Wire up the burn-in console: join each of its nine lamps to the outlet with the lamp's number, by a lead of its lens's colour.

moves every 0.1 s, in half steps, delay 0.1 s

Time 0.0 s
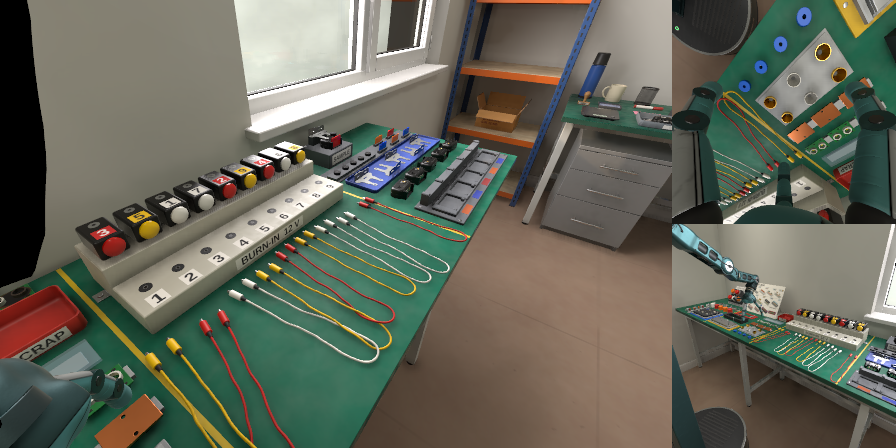C535 R455577265500600500406500534148t500416653i573542653m427542653e494494244

hold
R500494500e500494500
R500484500e500484500
R500474500e500474500
R500474500e500474500
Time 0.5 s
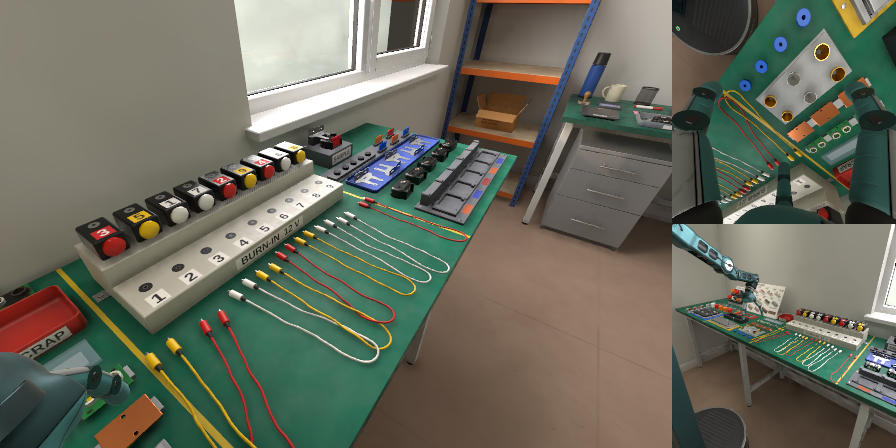C535 R455574265500600500406500534148t500416653i573542653m427542653e494491244

Re500484500
hold
R500500500
hold
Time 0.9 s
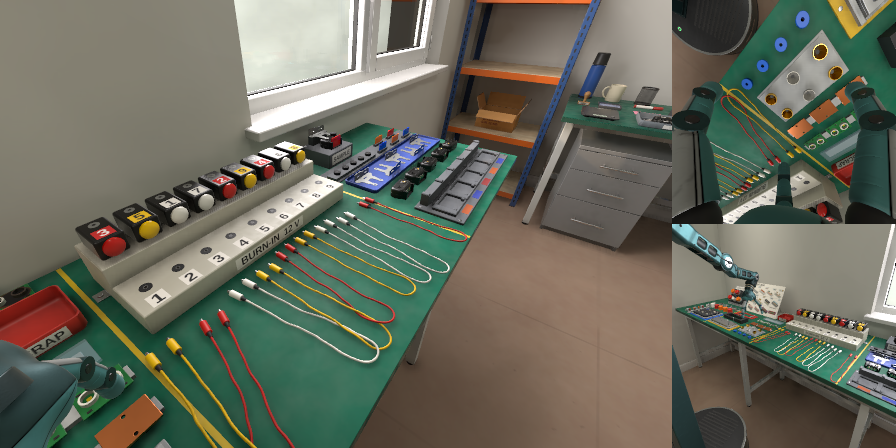C535 R455572265500600500406500534148t500416653i573542653m427542653e494489244

hold
R488514505505492512500t500503500i498499500m502499500
R478528511509484522500t500508500i493496500m507496500
R489538508507474522500t500512500i490494500m510494500
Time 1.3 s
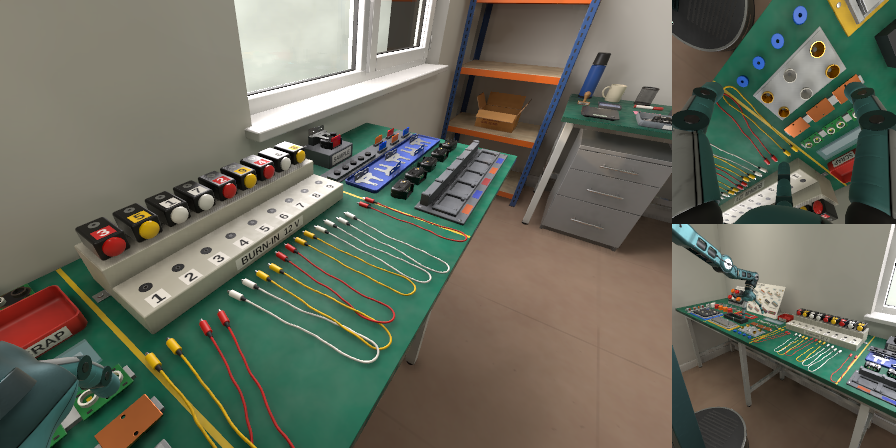C535 R453575266493600503405492529144t500420653i570540653m430540653e496494243

R504536502505468516500t500510500i491495500m509495500
R521528495505466512500t500507500i491495500m509495500
R531516489506466510500t500505500i491495500m509495500
R541506485507464508500t500505500i491495500m509495500
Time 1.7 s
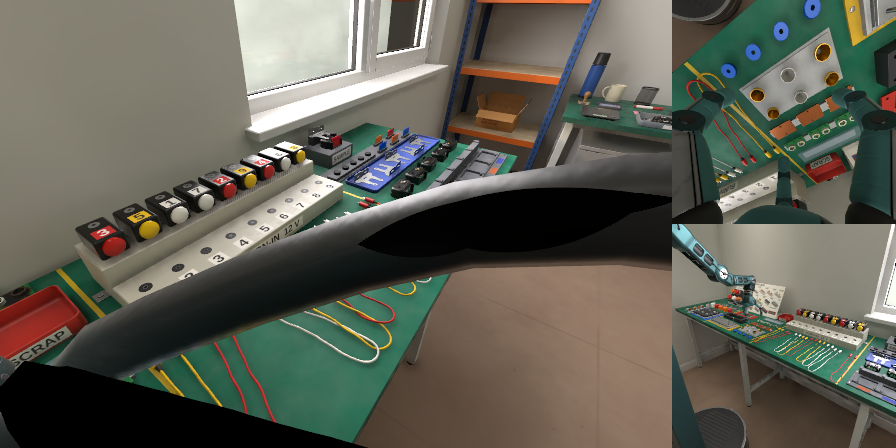C535 R456581265483598503402482506117t500431653i557533653m443533653e507506237

R547502483506464505500t500506500i491495500m509495500
R554500483507464504500t500507500i491495500m509495500
R557500482508464502500t500508500i490494500m510494500
R564500481508464502500t500508500i490494500m510494500
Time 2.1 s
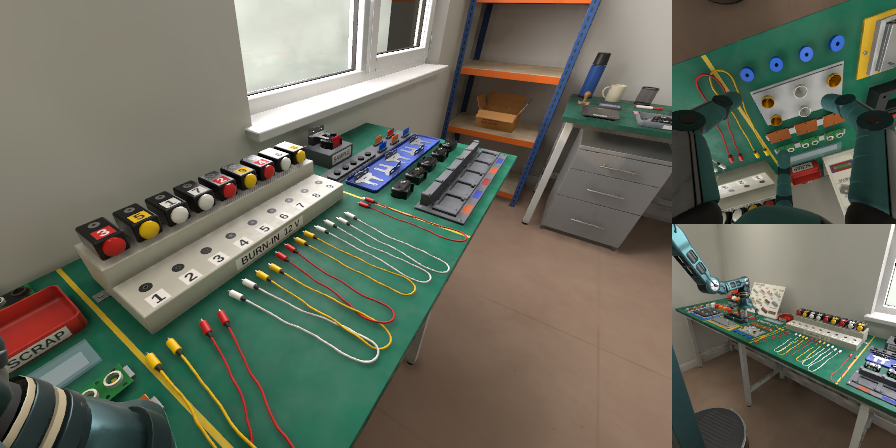C535 R466581262479598503404480480095t500440653i546527653m454527653e522518229

R571500480509466500500t500508500i490494500m510494500
R579500477508466497500t500508500i490494500m510494500
R584500476509464496500t500508500i489494500m511494500
R591498477509464496500t500511500i489494500m511494500
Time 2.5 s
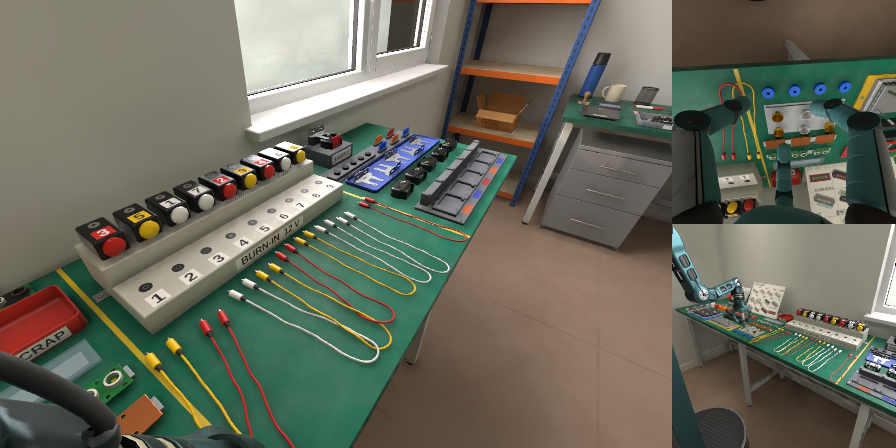C535 R480581258479598503411482458072t500449653i536521653m464521653e534523223

R595496477510466494500t500512500i489493500m511493500
R597486478511470492500t500512500i489493500m511493500
R591476481511472492500t500513499i488493499m512493499
R557480489507484495500t500513499i494497499m506497499
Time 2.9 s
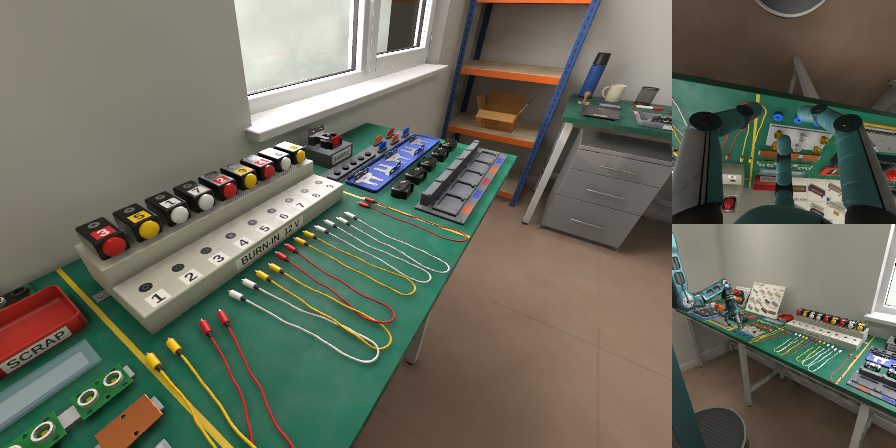C535 R499579253482598505423489438042t500464653i522513653m478513653e554527215

R522492496t500513500i495497500m505497500
Rt500512500
Rt500503498i492496497m508496497
Rt500515492i477487486m523487486
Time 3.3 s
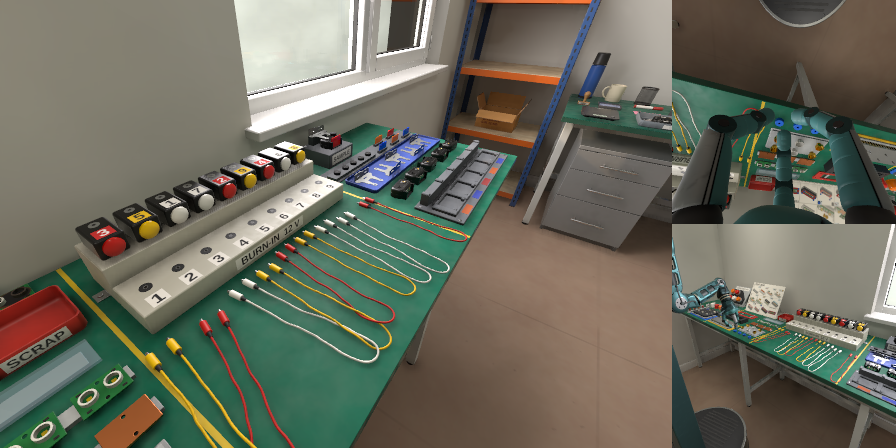C535 R504577252484598507426492434019t500480652i515508652m485508652e561527212

Rt500502500i498499499m502499499
Rt500509497i492495495m508495495 B500500498
R500500500500498500500t500514493i483490487m517490487 B500500493
Rt500496502i506503503m494503503 B500500484
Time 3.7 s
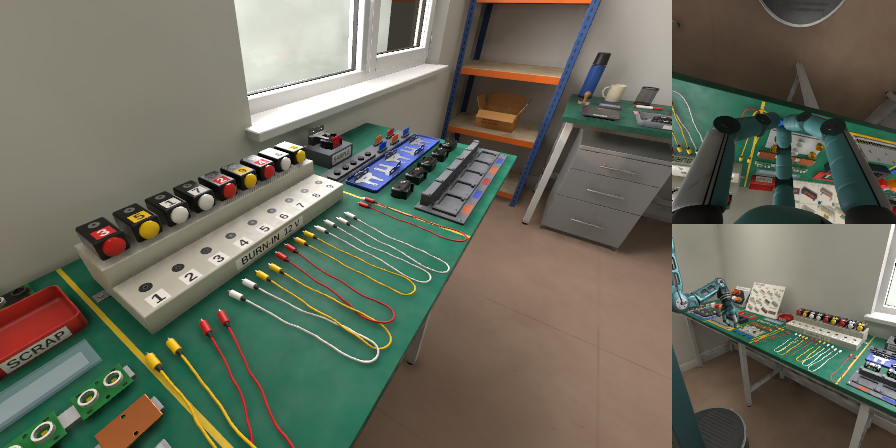C535 R505577253484598507425492434000t500491647i506503647m494503647e561527212

Rt500491505i510506505m490506505 B500500475
Rt500492505 B500500466
R502500501 B500500459
R502500501500502500500i502501501m498501501 B500500451
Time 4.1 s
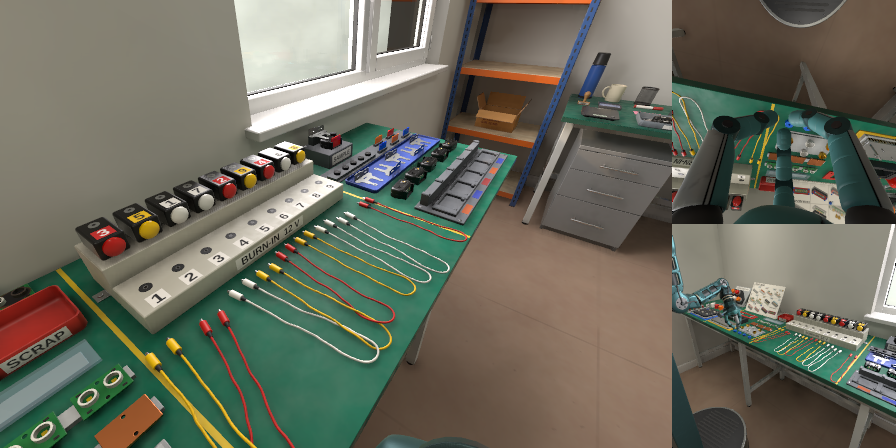C535 R509577259484598508420492440018t500482652i515509652m485509652e562527213

B500500445
B500500438
B500500432
B500500427
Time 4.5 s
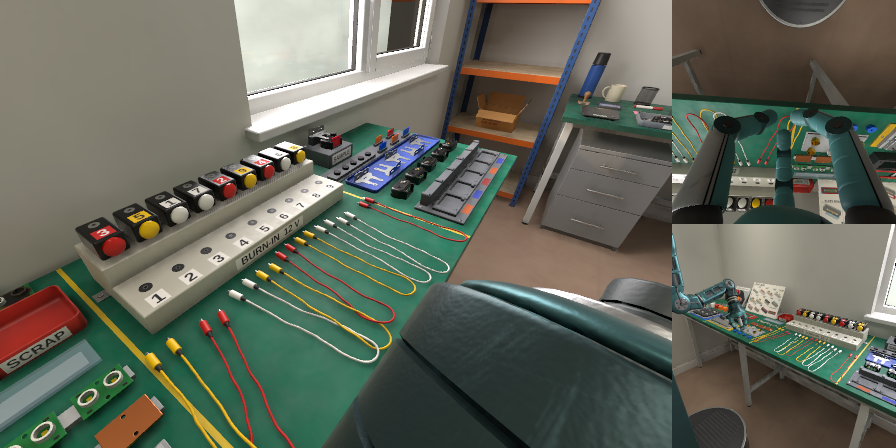C535 R519577270486598511411492456019t500482653i516509652m484509652e563527215

B500500422
R502500500 B500500419
B500500416
B500500413
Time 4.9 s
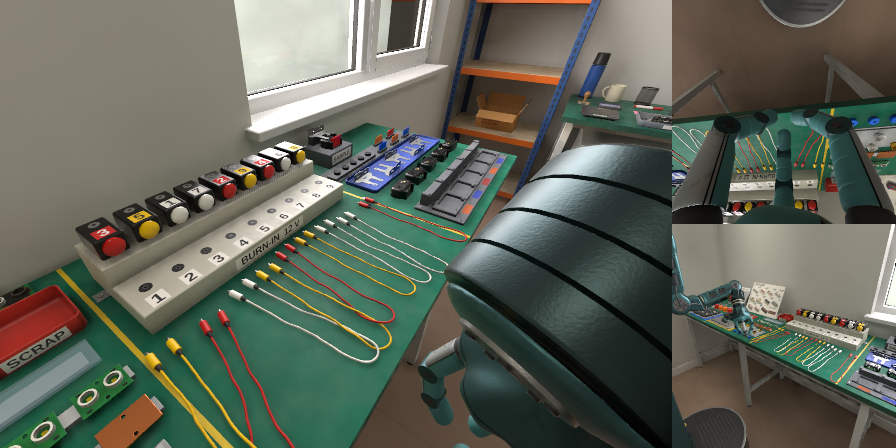C535 R535577281489598514403492477019t500482653i516509652m484509652e565527218

B500500412
B500500411
B500500412
B500500413
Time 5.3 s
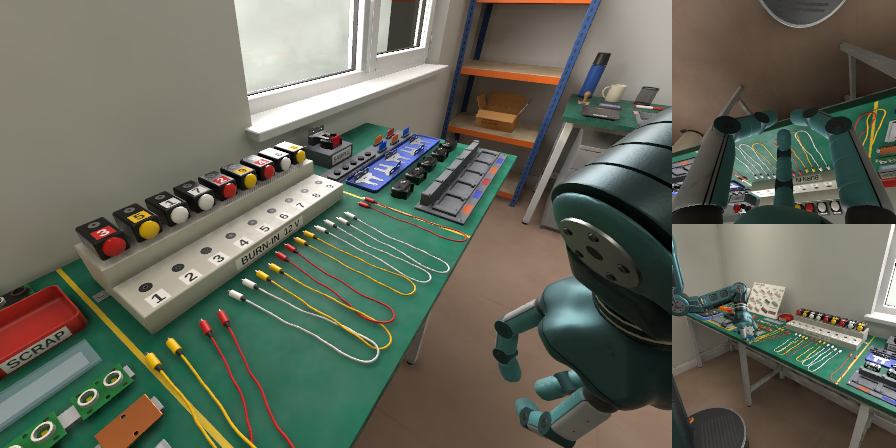C535 R555577289493598516400492502019t500482653i516509652m484509652e569527220

B500500416
B500500419
B500500423
B500500427
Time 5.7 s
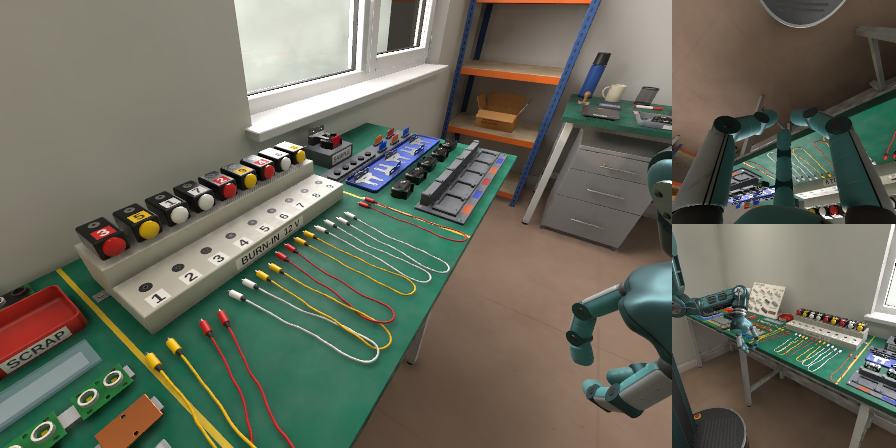C535 R575577292497598517404492525019t500482653i516509652m484509652e572527222

B500500432
B500500439
B500500445
B500500452
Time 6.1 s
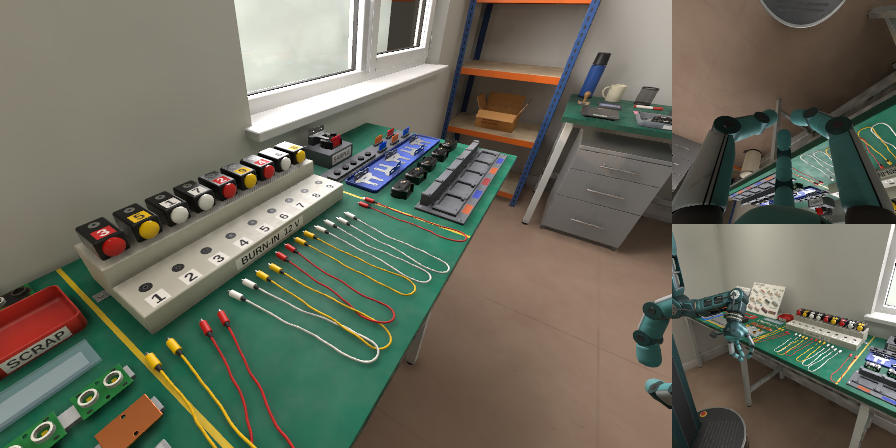C535 R590577290500598518410492542019t500482653i516509652m484509652e575527222

B500500460
R499500501 B500500468
B500500476
B500500484
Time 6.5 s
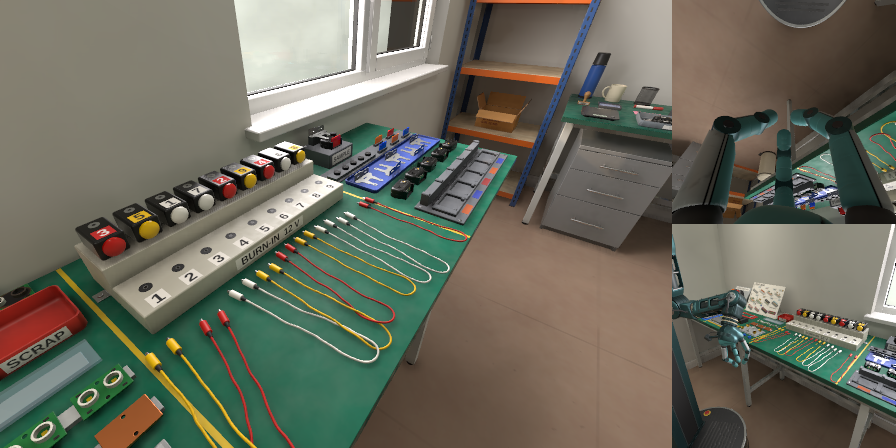C535 R599577289501598518414492551019t500482653i516509653m484509652e577527222

R497500500
B506500499
B516500501
R500500503 B530500501
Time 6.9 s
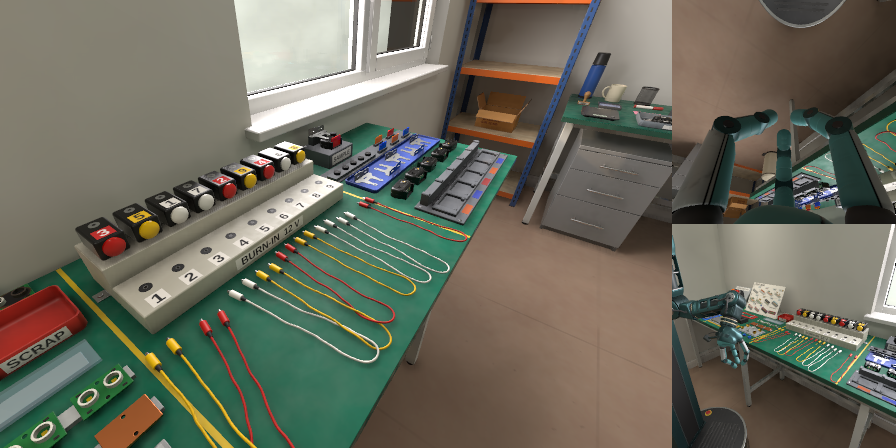C535 R599577290502598518415492552019t500482653i516509653m484509652e577527225

B542500500
B553500500
B560500500
B565500500
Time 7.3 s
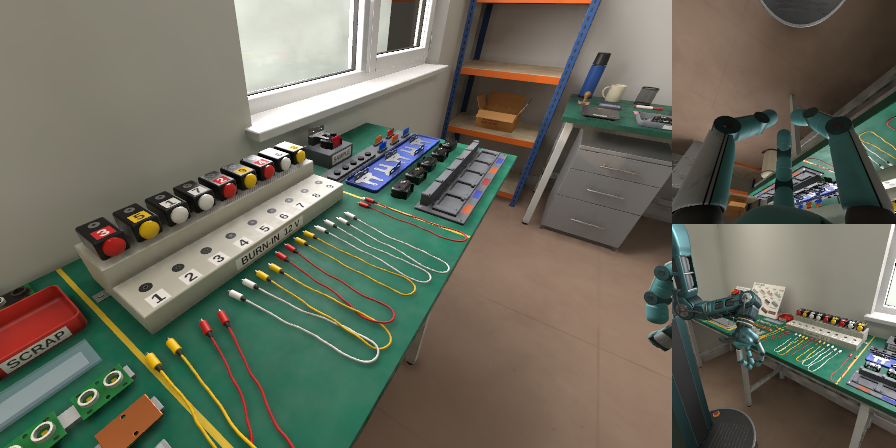C535 R601577311502598518415492552019t500482653i516509653m484509652e578527245

B568500500
B568500500
B565500500
B558500500
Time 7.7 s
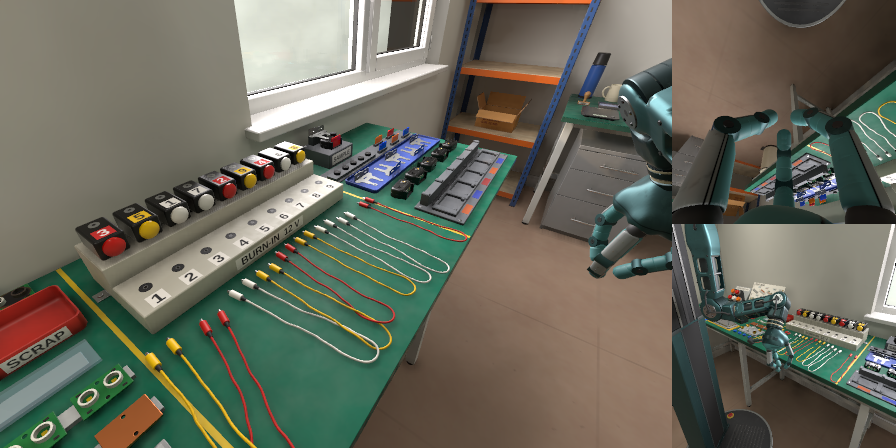C535 R602577339502598517415492552019t500482653i516509653m484509652e580527273

B550500500
B540500500
B528500500
B515500500
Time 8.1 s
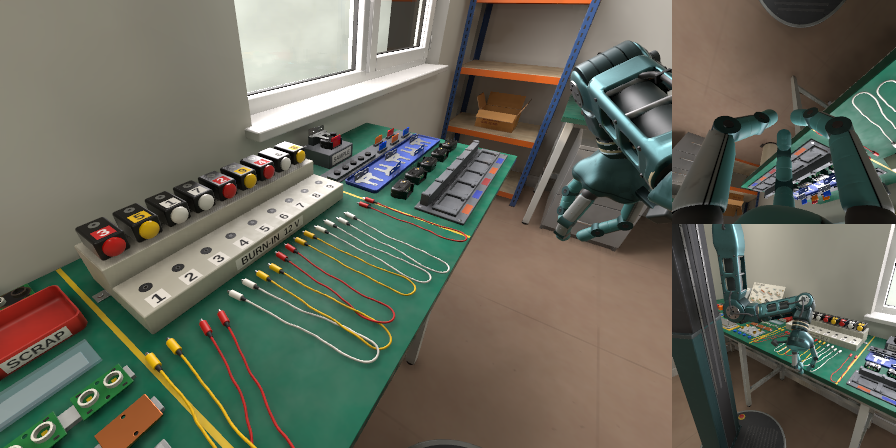C535 R603577357502599517415492552019t500482653i516509653m484509652e581527290

B504500502
B501500509
B502500520
R499500499500498500500 B504500532
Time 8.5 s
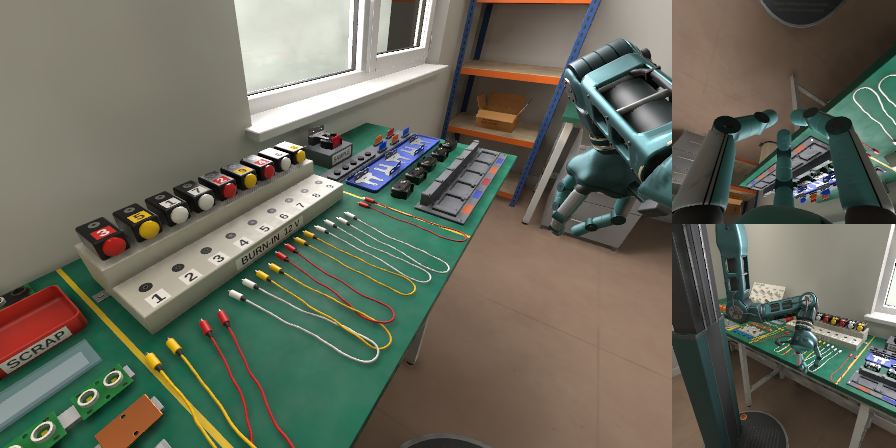C535 R601577358501598518414492550019t500482653i516509653m484509652e580527292

B506500542
B507500551
B508500559
B509501565
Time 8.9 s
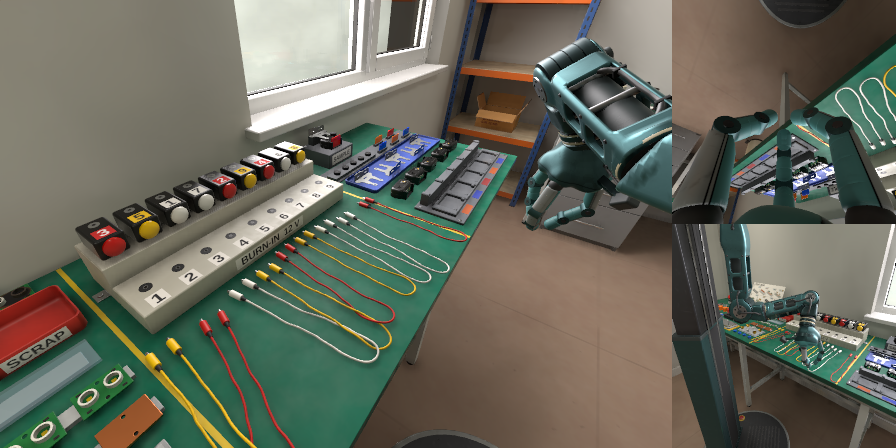C535 R589577363499598517407492537019t500482653i516509653m484509652e578527294

R499498498 B510501572
B511501577
B511501581
B511501583
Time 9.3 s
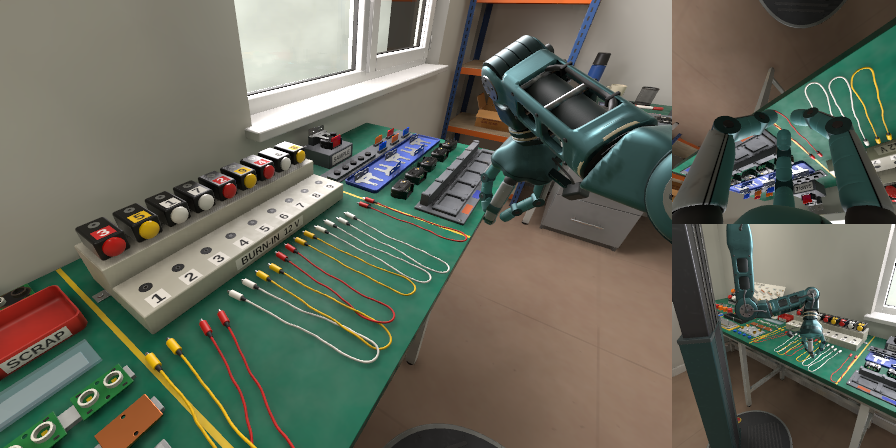C535 R570577367495598517402492516019t500482653i516509653m484509652e574527297

B511501586
B512501586
B512501584
B511501581
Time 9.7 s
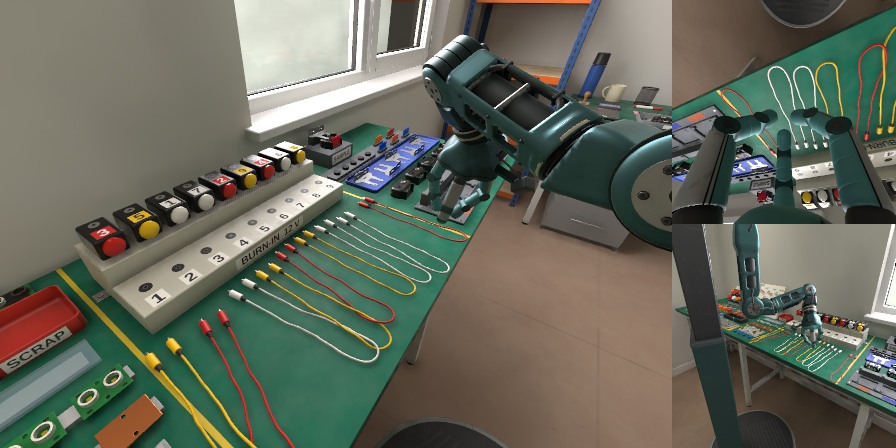C535 R548577367491598515401492492019t500482653i516509653m484509652e568527300

B510501578
B510501573
B509501566
B508501559
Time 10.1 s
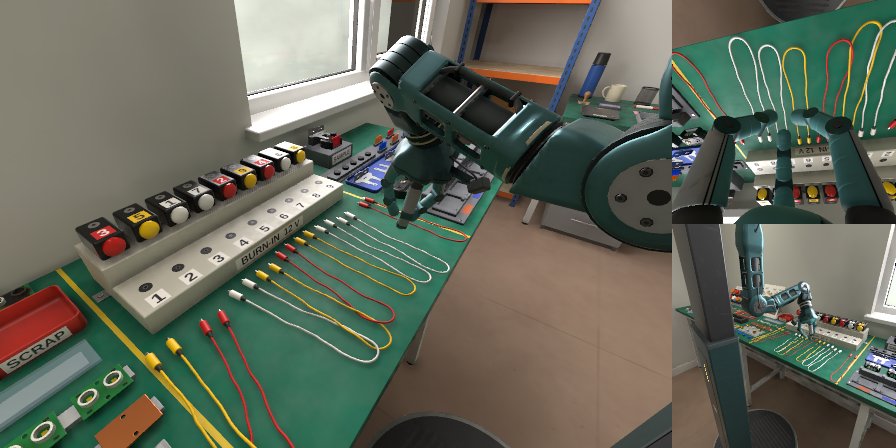C535 R529577362488598513405492471019t500482653i516509653m484509652e563527301

B507501551
B506500542
R502500500 B504500532
B503500522
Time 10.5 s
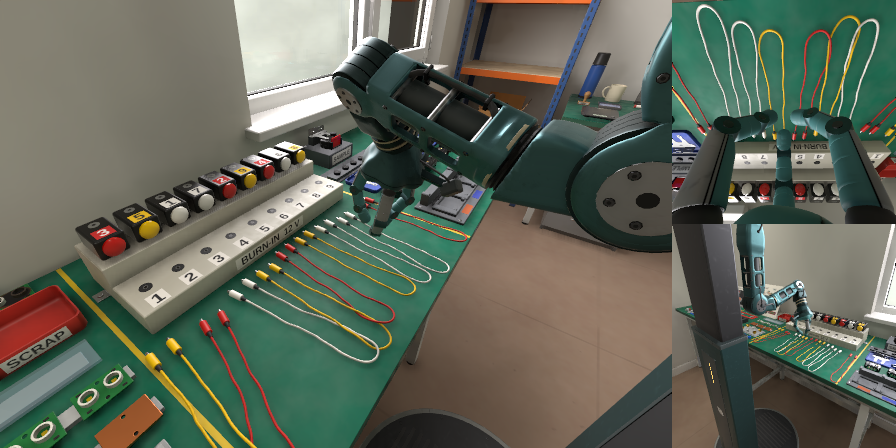C535 R519577358487598511409492460019t500482653i516509653m484509652e560527301

B502500512
R502500500
hold
hold
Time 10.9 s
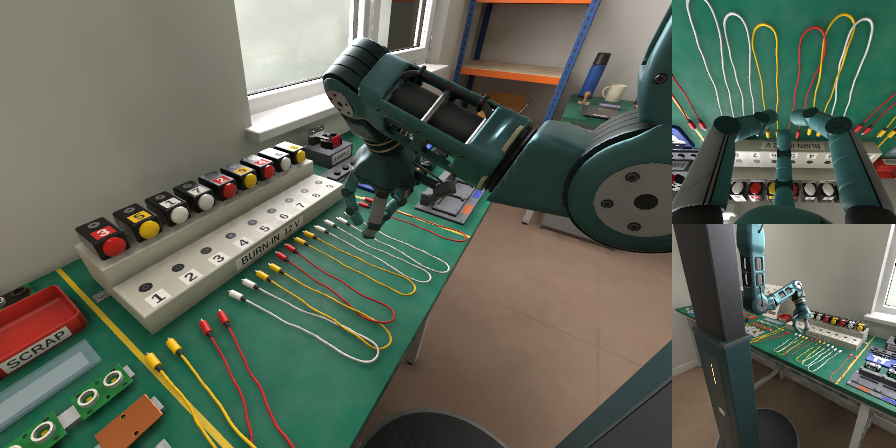C535 R517577357486598511410492457019t500482653i516509653m484509652e559527301

hold
B501500500
B509500500
B524500500
B539500500
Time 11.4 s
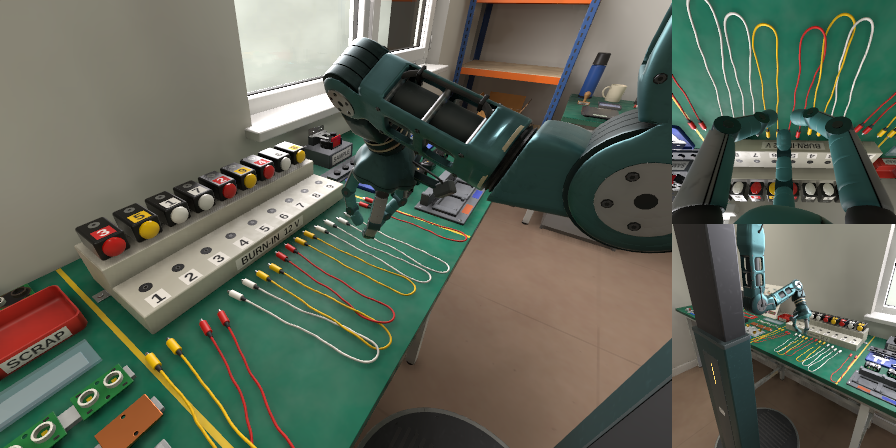C535 R516577357486598511410492457019t500482653i516509653m484509652e556527303

B551500500
B559500500
B561500500
B558500500
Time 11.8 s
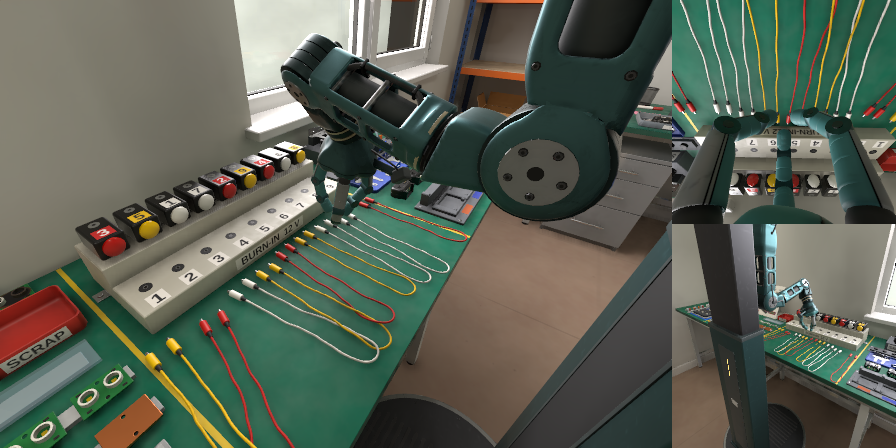C535 R501577368486598511410492457019t500482653i516509653m484509652e543527313

B550500500
B537500500
B521500500
hold
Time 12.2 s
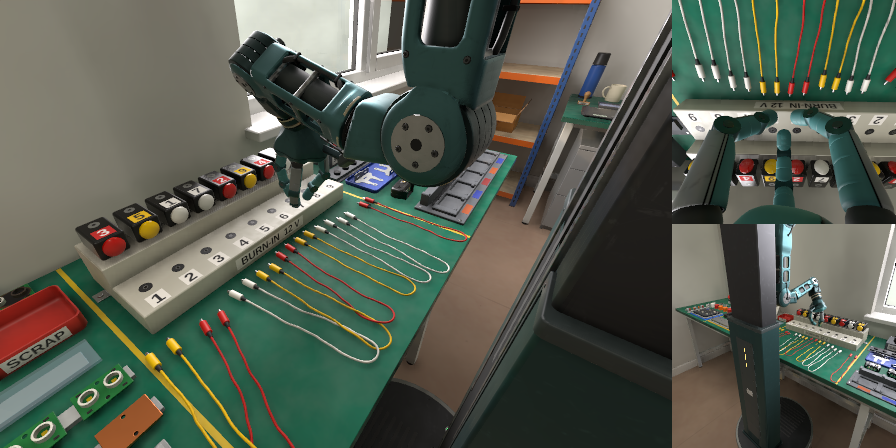C535 R482577382487599511410493457019t500482653i516509653m484509652e525527327

hold
hold
hold
hold
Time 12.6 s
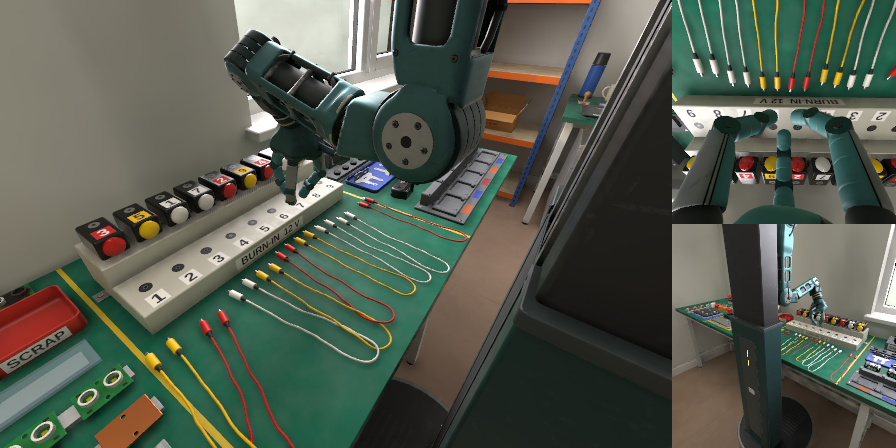C535 R483577382486598511410492457019t500482653i516509653m484509652e525527327

hold
R511518530496504497500
R528532556495506495500
R538540570493508493500
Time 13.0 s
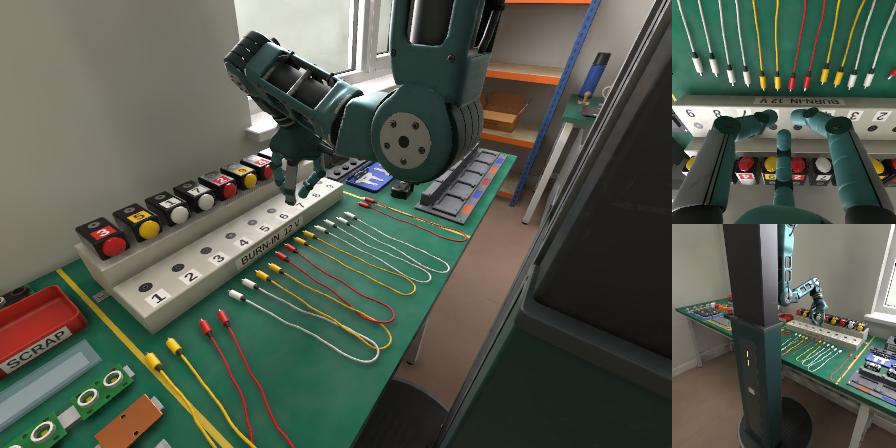C535 R484579386488599510409493459019t500482653i516509653m484509652e522527329

R536540572493508493500
R533540573493508493500
R530542569496508491500
R528552560496508491500
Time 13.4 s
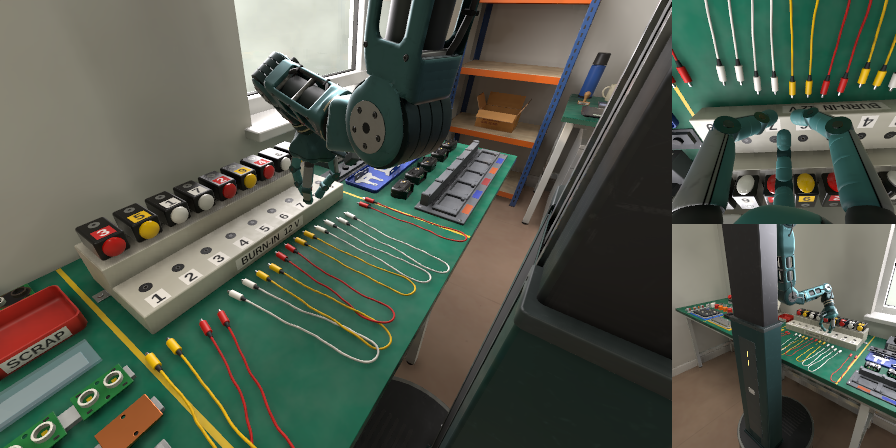C535 R490587398492600505407494463019t500482653i516509653m484509652e517527335

R526558547497506495500
R518540526498504498500
hold
hold
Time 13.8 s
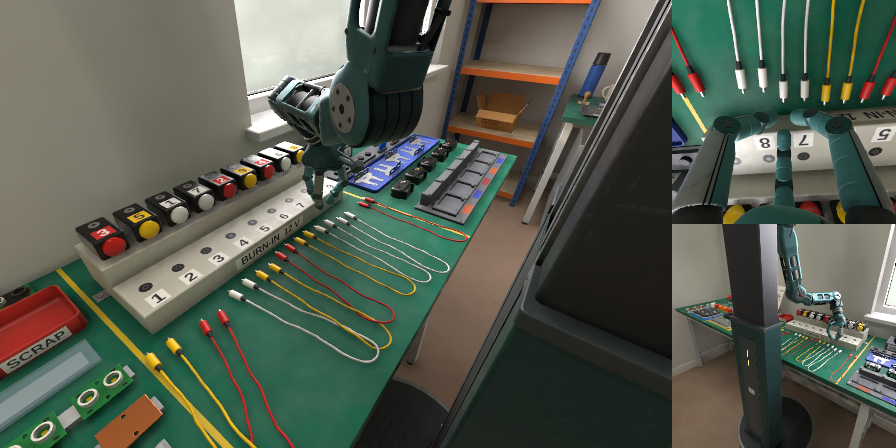C535 R496597408496600502405497468019t500482653i516509653m484509652e513525345

hold
hold
R510518490508498510500
R522536480517498519500
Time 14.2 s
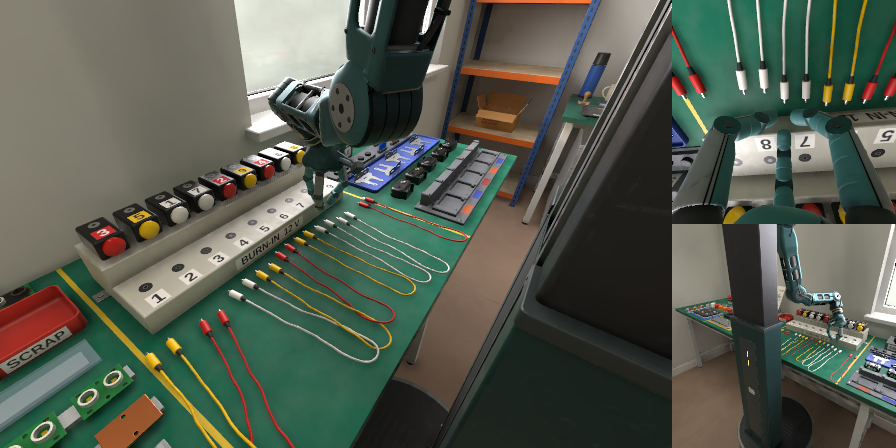C535 R496597408496600503405497468019t500482653i516509653m484509652e513525345

R532544471522498524500
R529538473522498524500
R518530481
R505522495505500505500
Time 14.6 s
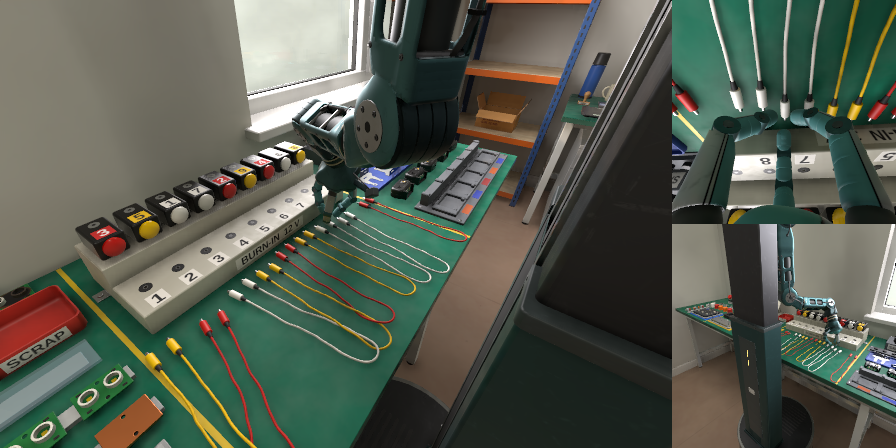C535 R501605403480596517407486465019t500482653i516509653m484509652e522527330

R495514505
R495512505
R493506505
R493502503t500503500i498499500
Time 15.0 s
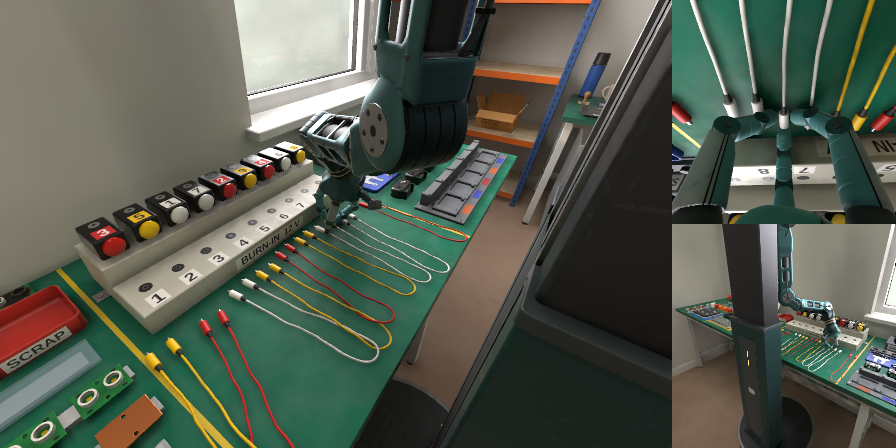C535 R500608404479596518407486465019t500482653i515509652m484509652e521527331

R493502503t500505500i496498500
R493502505502500502500t500505500i496498500
R495502505503500505500t500504500i496497500
R497502504505500507500t500502498i496498497m504497498
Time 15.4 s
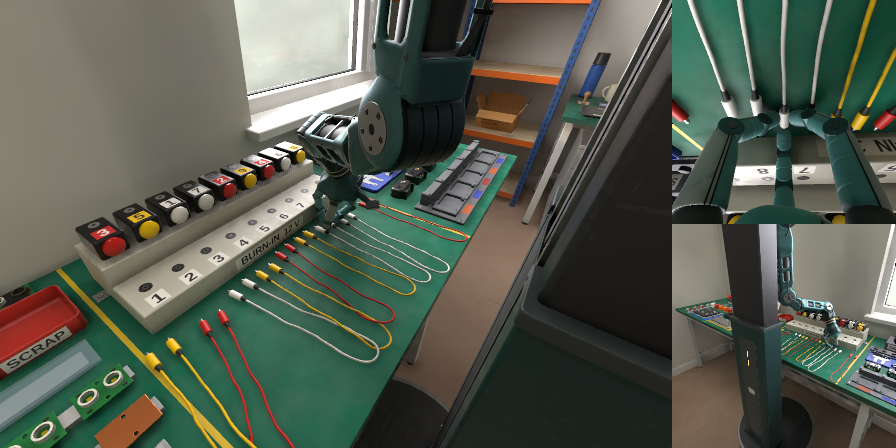C535 R499608404478596518407486465014t500487653i513508653m484509652e521527331

R498500502505500505500i496498497
R498498502502500502500
R498494502493500493500m501499500
R500492502485500483500t500503499
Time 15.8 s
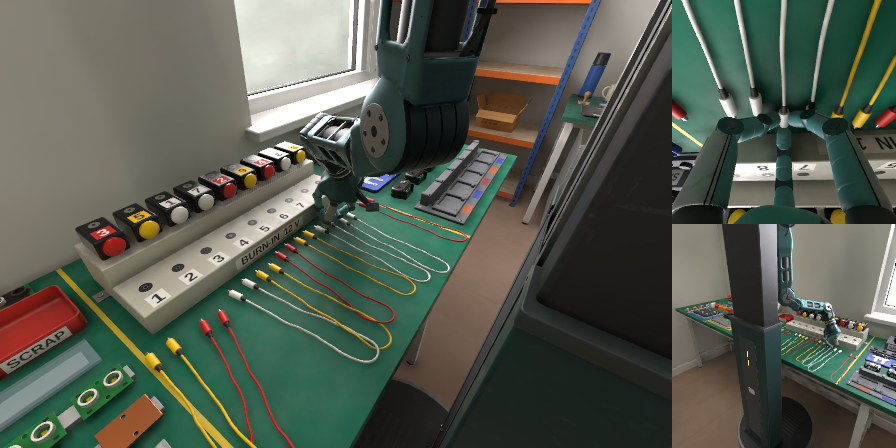C535 R499608405476595520408484465012t500486652i512507652m487507651e521527331

R500490502480500476500
R500490502480500476500
R498492502480500476500
R500492500480500478500
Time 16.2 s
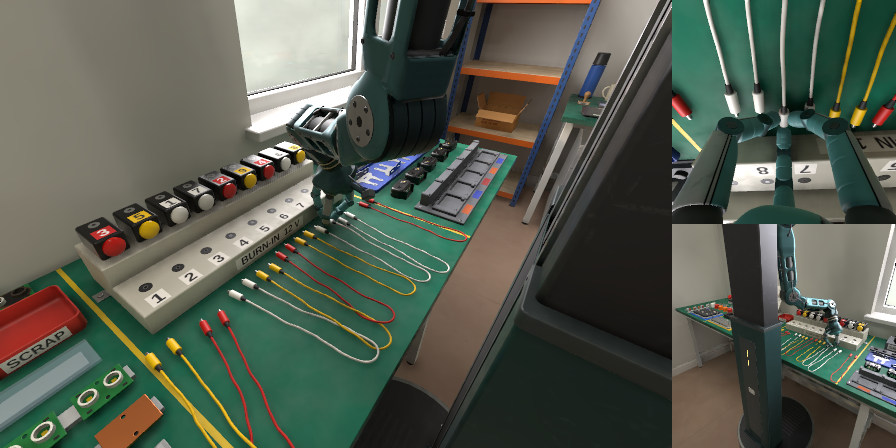C535 R499606405489599509406493466011t500486652i512507652m487507651e517527338

R500494500486500485500i498498499
Ri498499499m501499499
Ri499499500
hold
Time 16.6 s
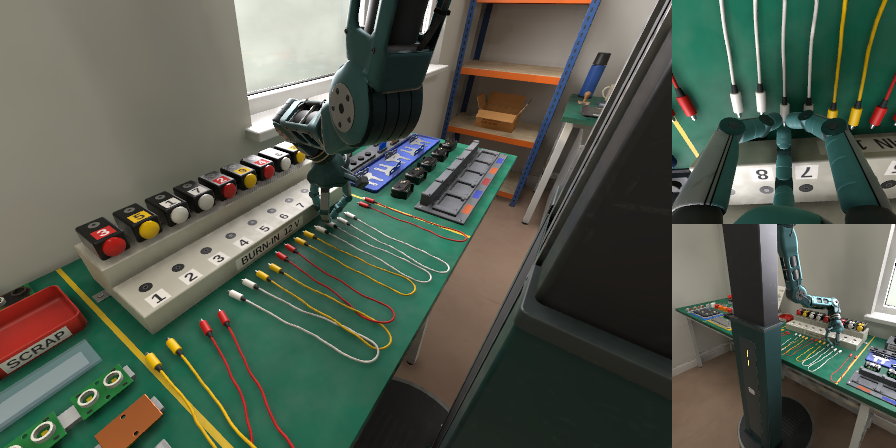C535 R499605405500600500406500466007t500489651i510506650m489507651e513525345

hold
hold
Rt500500502i500500502m501500502
hold
Rt500500501m502499501
